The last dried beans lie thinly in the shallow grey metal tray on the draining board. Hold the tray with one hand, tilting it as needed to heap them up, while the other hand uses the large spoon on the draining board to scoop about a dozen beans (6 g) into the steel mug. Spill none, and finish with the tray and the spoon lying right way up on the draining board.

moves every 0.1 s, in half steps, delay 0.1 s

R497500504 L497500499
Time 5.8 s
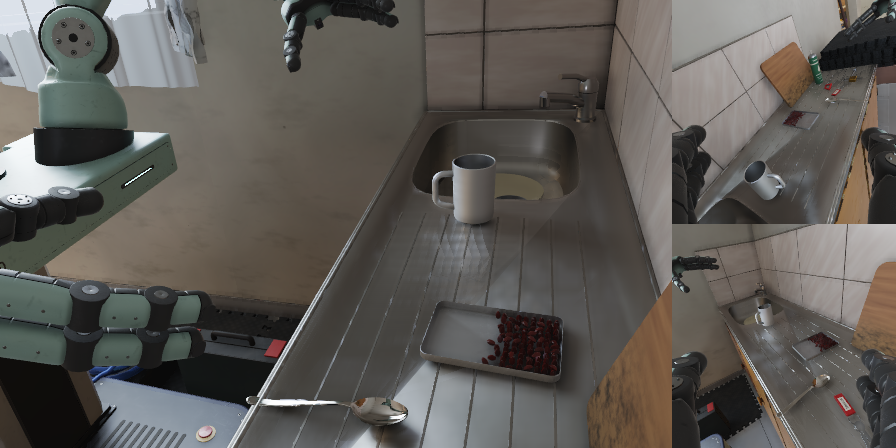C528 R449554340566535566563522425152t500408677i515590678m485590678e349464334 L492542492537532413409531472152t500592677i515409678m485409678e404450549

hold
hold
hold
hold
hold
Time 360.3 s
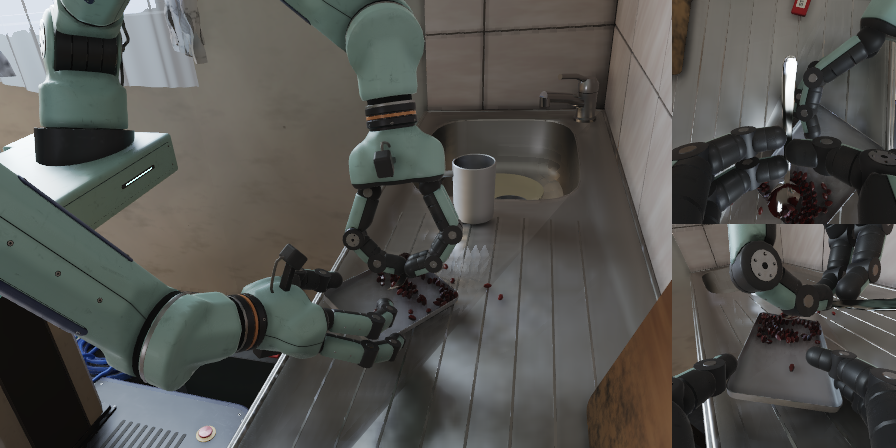C528 R491610395564541564564516425085t500440676i515531676m485565678e398505332 L508598392508594466402513513000t500513659i515493660m485493660e431482453

L505508497481484485500
L504508500482486486500
L502508504488490490500e530534501
L499508503495494494500
L496508502
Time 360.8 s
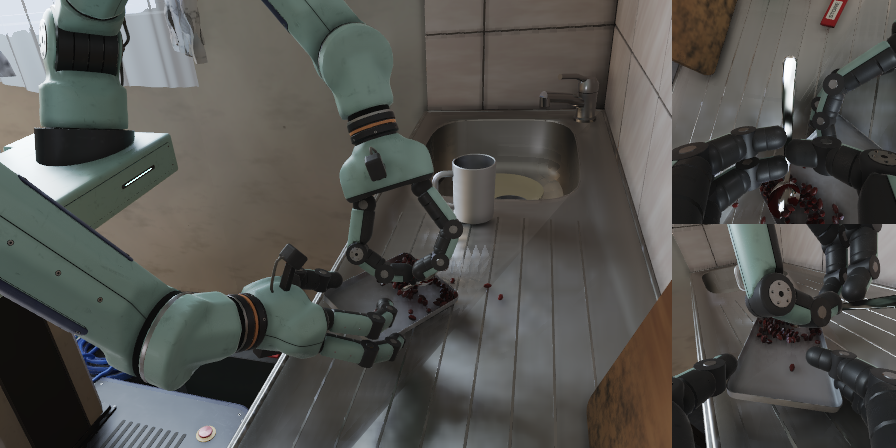C528 R491610395564541564564516425085t500440676i515531676m485565678e398505332 L510600392520588457403523501000t500513659i515493660m485493660e432478458

L495508503
hold
hold
hold
hold
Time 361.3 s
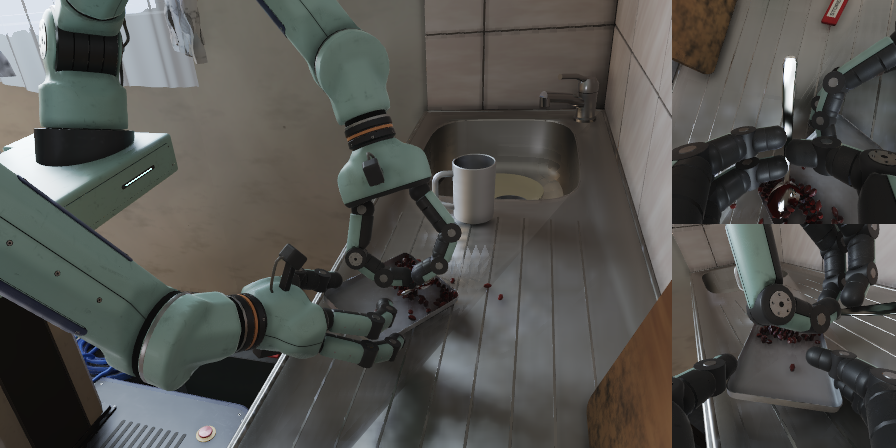C528 R491610395564541564564516425085t500440676i515531676m485565678e398505332 L510601392521588457403524501000t500513659i515493660m485493660e432478458

L499502503
hold
hold
hold
hold
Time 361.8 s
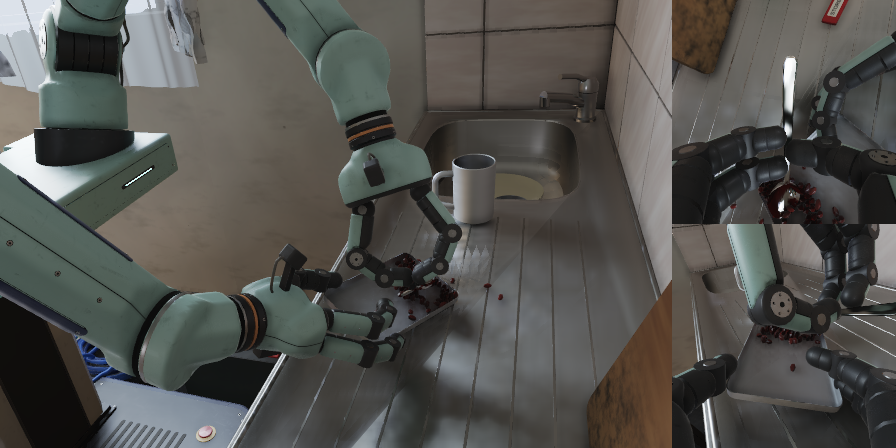C528 R491610395564541564564516425085t500440676i515531676m485565678e398505332 L510601392521588457403524501000t500513659i515493660m485493660e432478458

hold
hold
L496500502497500499500
hold
L497502504
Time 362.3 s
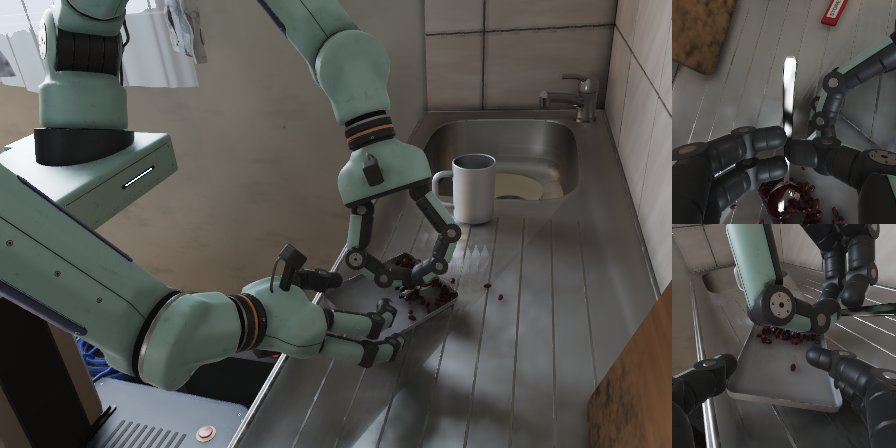C528 R491610395564541564564516425085t500440676i515531676m485565678e398505332 L510601392521588457403524501000t500513659i515493660m485493660e433478459

hold
hold
hold
hold
hold
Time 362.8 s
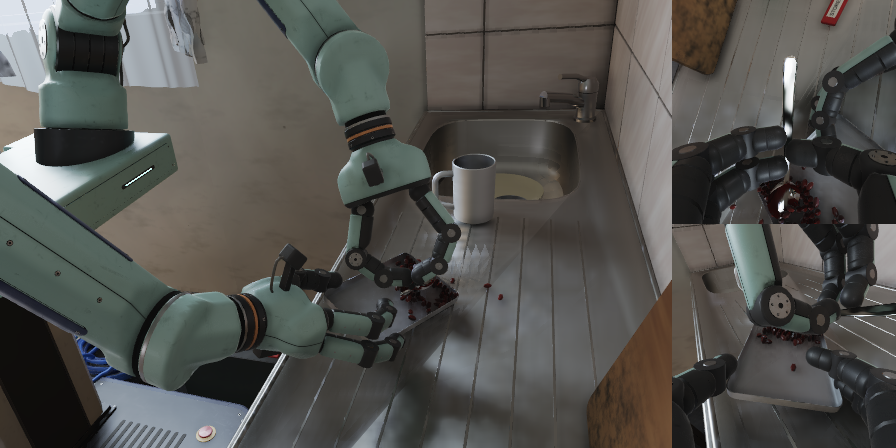C528 R491610395564541564564516425085t500440676i515531676m485565678e398505332 L510601392521587457403524501000t500513659i515493660m485493660e433478459

hold
hold
hold
hold
hold
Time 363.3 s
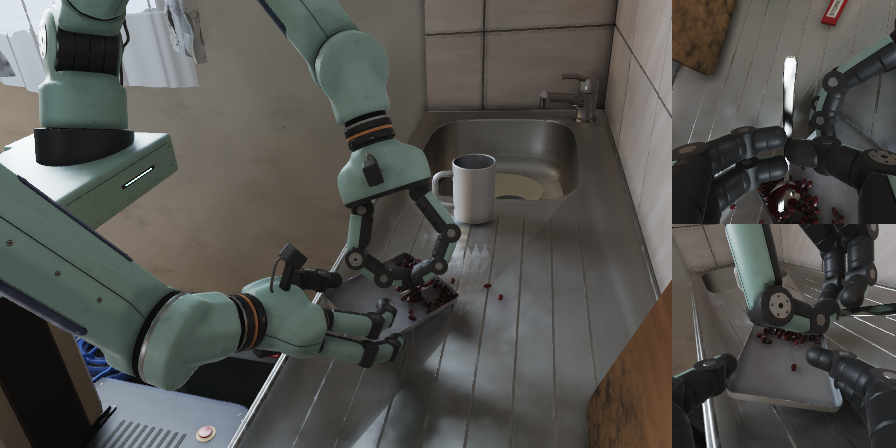C528 R491610395564541564564516425085t500440676i515531676m485565678e398505332 L510601392521588457403524501000t500513659i515493660m485493660e433478459

L497504504
hold
hold
hold
hold
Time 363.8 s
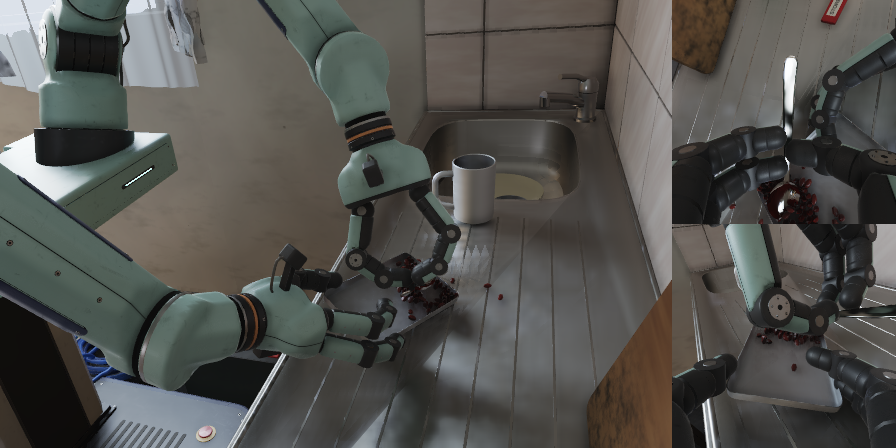C528 R491610395564541564564516425085t500440676i515531676m485565678e398505332 L510602392521588457403524501000t500513659i515493660m485493660e433478459

hold
hold
hold
hold
hold
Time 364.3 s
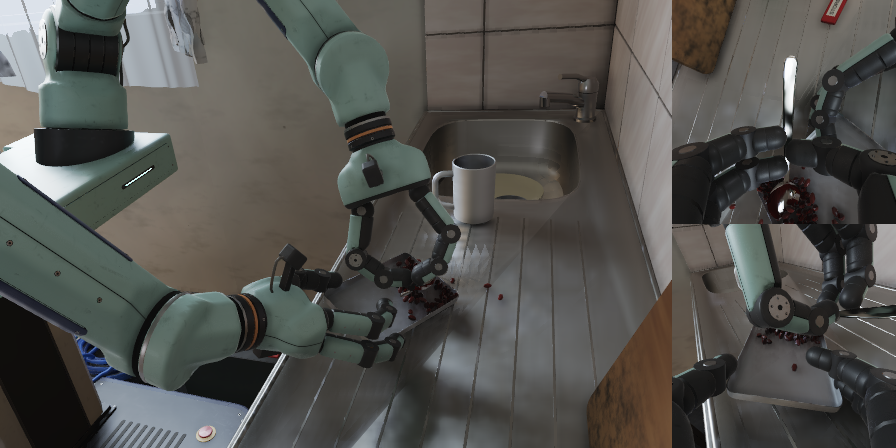C528 R491610395564541564564516425085t500440676i515531676m485565678e398505332 L510602392521588457403524501000t500513659i515493660m485493660e433478459

hold
hold
hold
hold
hold
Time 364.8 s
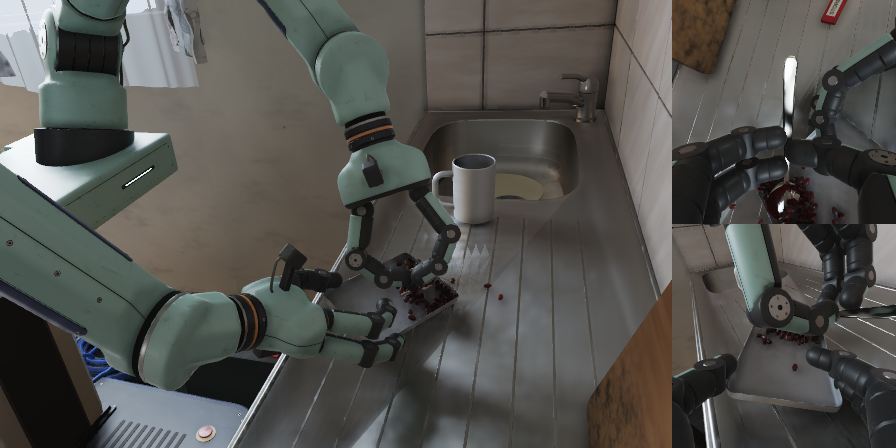C528 R491610395564541564564516425085t500440676i515531676m485565678e398505332 L510602392521588457403524501000t500513659i515493660m485493660e433478459

hold
hold
hold
hold
hold
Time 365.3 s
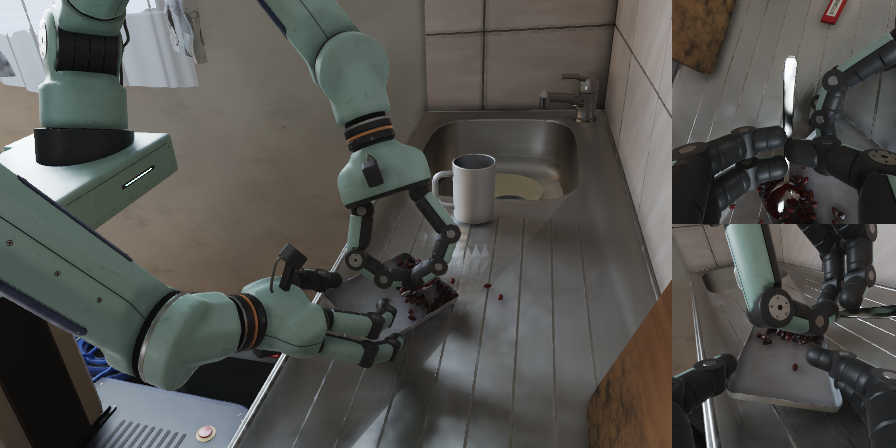C528 R491610395564541564564516425085t500440676i515531676m485565678e398505332 L510602392521588457403524501000t500513659i515493660m485493660e433478459

hold
hold
hold
hold
hold
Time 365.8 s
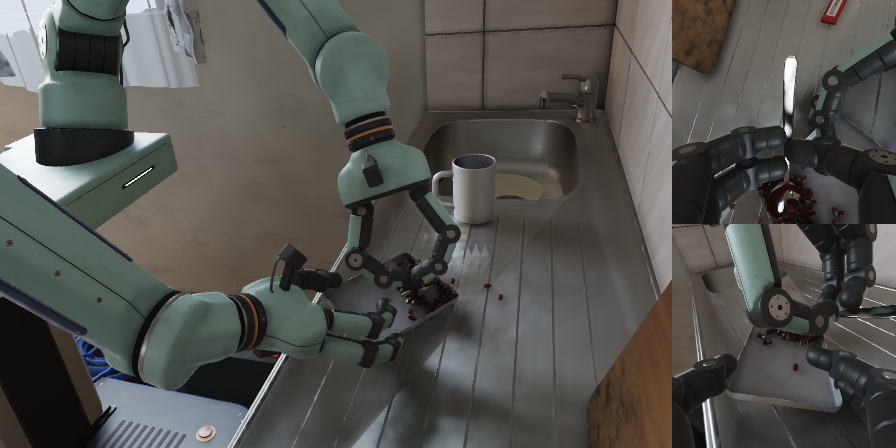C528 R491610395564541564564516425085t500440676i515531676m485565678e398505332 L510602392521588457403524501000t500513659i515493660m485493660e433478459

hold
hold
L495500504
L493500508
L490498512
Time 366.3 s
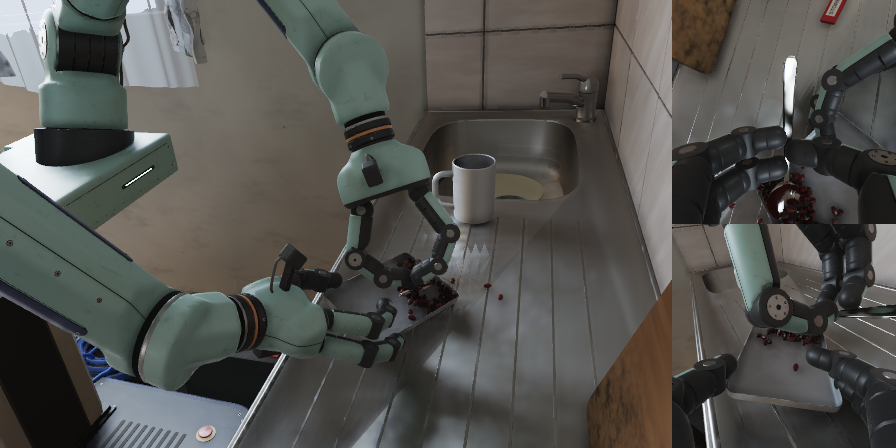C528 R491610395564541564564516425085t500440676i515531676m485565678e398505332 L509601392521588457403524501000t500513659i515493660m485493660e433478460

L487498515
L488496517
L488496517
L489498514
L490498512
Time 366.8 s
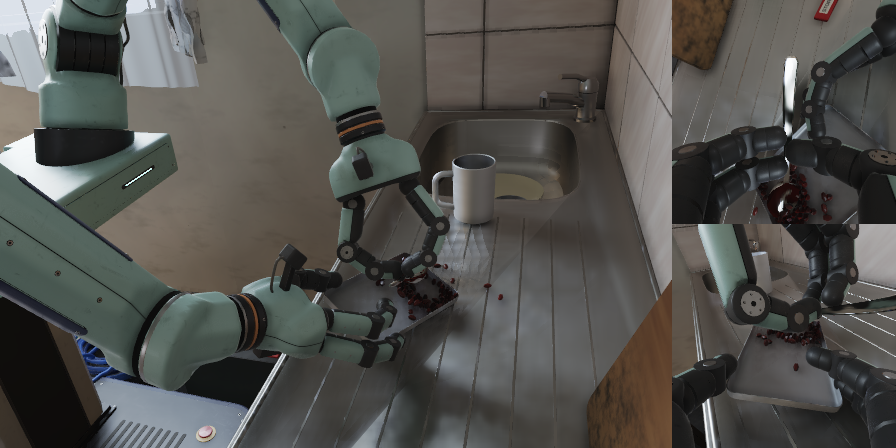C528 R491610395564541564564516425085t500440676i515531676m485565678e398505332 L507600396521587456403524501000t500513659i515493660m485492660e433475464

L493500508
hold
hold
hold
hold
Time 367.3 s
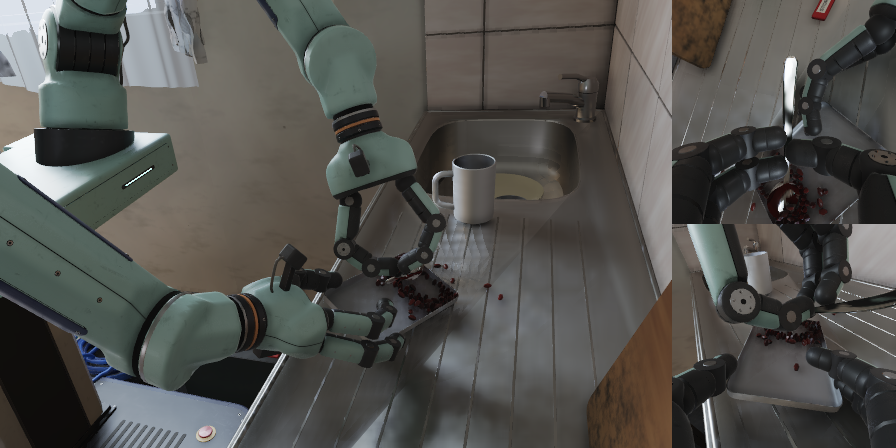C528 R491610395564541564564516425085t500440676i515531676m485565678e398505332 L506600397521587456403524501000t500513659i515493660m485493660e433474464

hold
hold
hold
hold
L495500504
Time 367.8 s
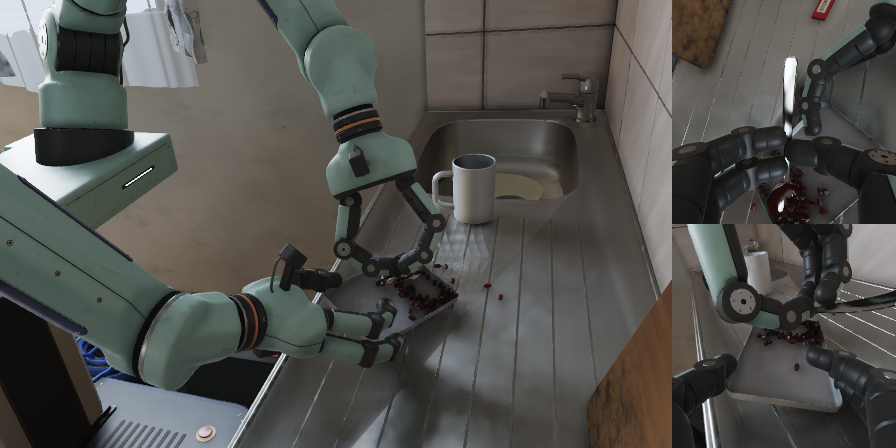C528 R491610395564541564564516425085t500440676i515531676m485565678e398505332 L506600397521587456403524501000t500513659i515493660m485493660e433474464

L495498507
L493496508
L493492508
L495490507
L495490507501500502500
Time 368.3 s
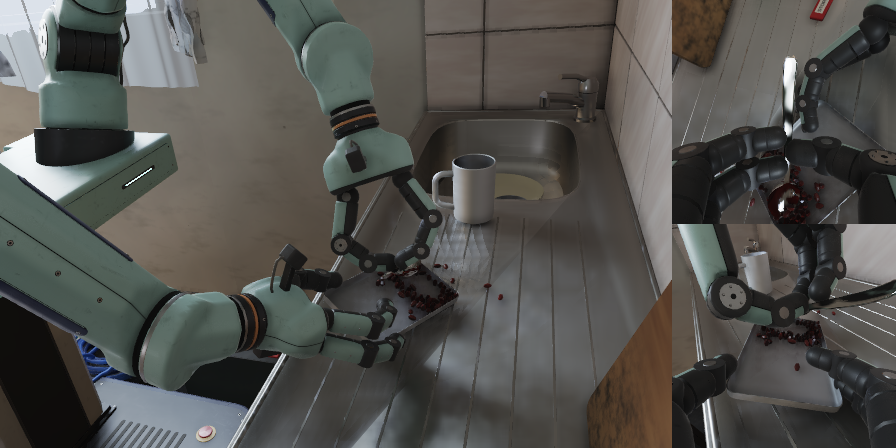C528 R491610395564541564564516425085t500440676i515531676m485565678e398505332 L505598398521587456403524501000t500513659i515493660m485493660e432472466

L492494506504502503500
L491496504504504505500
L491498504505506506500
L493500508505506506500
hold
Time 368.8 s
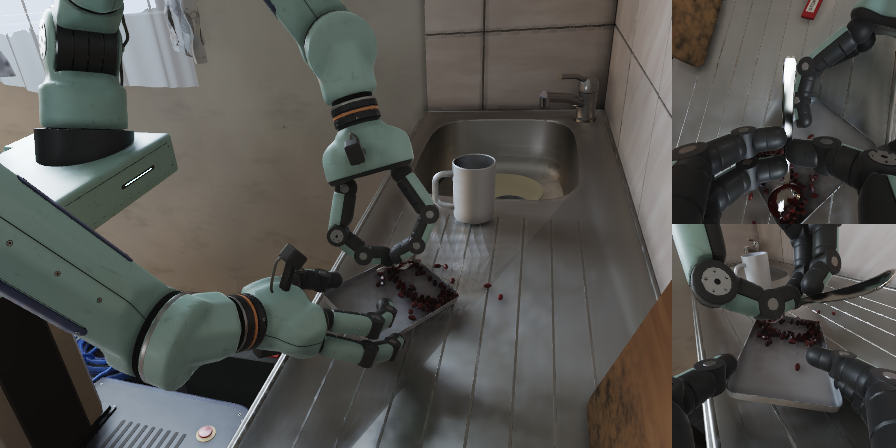C528 R491610395564541564564516425085t500440676i515531676m485565678e398505332 L504597399516590459402520506000t500513659i515493660m485493660e430472463

L496500502502500499500
hold
hold
hold
hold
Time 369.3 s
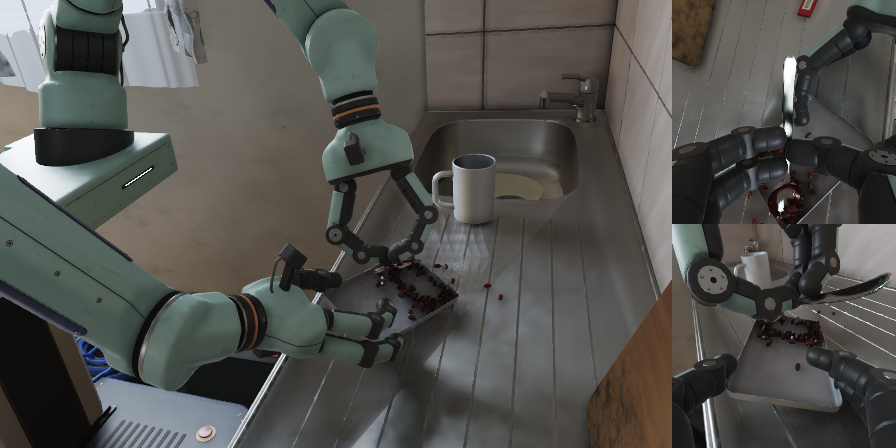C528 R491610395564541564564516425085t500440676i515531676m485565678e398505332 L503597399516590460402520506000t500513659i515493660m485493660e429472462

hold
hold
hold
hold
hold
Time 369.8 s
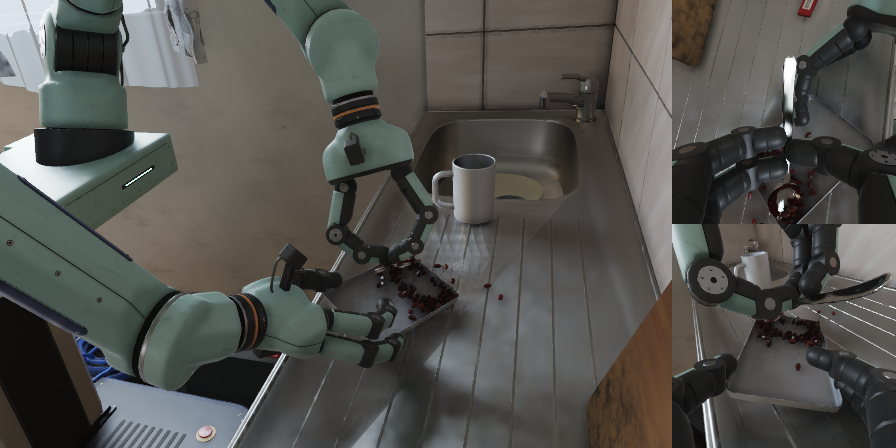C528 R491610395564541564564516425085t500440676i515531676m485565678e398505332 L503597399516590460402520506000t500513659i515493660m485493660e429472462

hold
hold
L496500502501502502500
L497500499504504505500
L498500496508508507500
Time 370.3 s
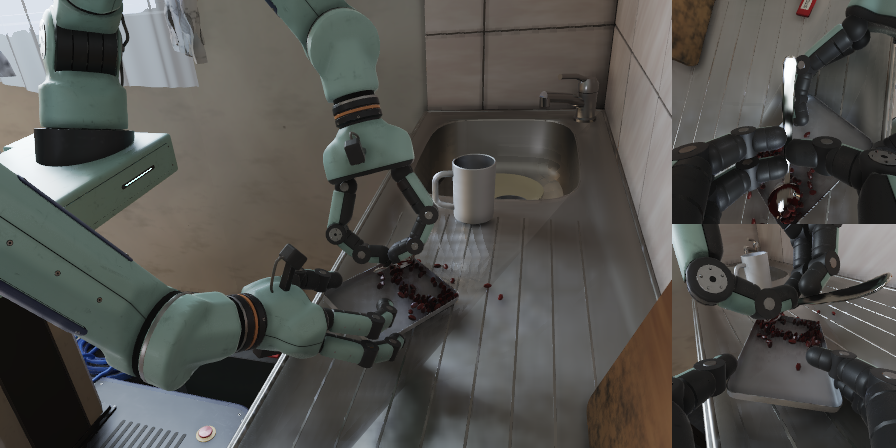C528 R491610395564541564564516425085t500440676i515531676m485565678e398505332 L503597399514591461402519507000t500513659i515493660m485493660e429472462

L497500495510512511500
L497498495513514514500
L498500496517516516500
L496500495517516516500
L496500497519516515500
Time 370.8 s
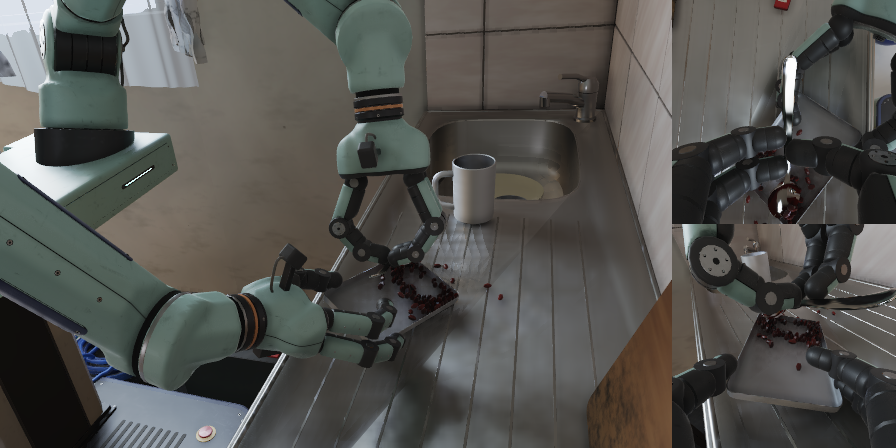C528 R491610395564541564564516425085t500440676i515531676m485565678e398505332 L503597398497596472402503522000t500513659i515493660m485493660e431481453

L495496503518516514500
L495494512518516509500
L494488525516516501500t500496498i500501500
R495502504499500498500 L492484537517516494500
R495502504496500495500 L491480546516516488500
